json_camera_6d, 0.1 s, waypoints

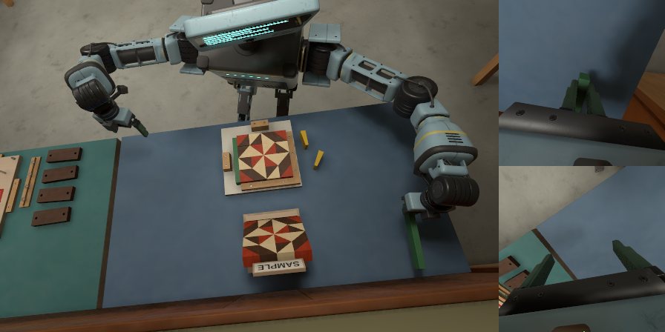R -427 -124 928, 9 37 92, 98 15 -16, 110. L 498 139 803, 8 38 92, 100 -1 -8, 17. Base. Camera 937, -9 -38 -92
{"right": {"position": [-0.427, -0.124, 0.928], "rotation": [0.195, -0.917, 0.349, 0.977, 0.147, -0.157], "gripper": 0.110}, "left": {"position": [0.498, 0.139, 0.803], "rotation": [0.025, -0.923, 0.384, 0.996, -0.008, -0.085], "gripper": 0.017}, "base": [0.000, 0.000, 0.000]}

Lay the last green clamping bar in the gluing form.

{"right": {"position": [-0.427, -0.125, 0.928], "rotation": [0.195, -0.912, 0.362, 0.977, 0.146, -0.158], "gripper": 0.110}, "left": {"position": [0.467, 0.120, 0.808], "rotation": [0.315, -0.886, 0.340, 0.945, 0.262, -0.193], "gripper": 0.000}, "base": [0.000, 0.000, 0.000]}
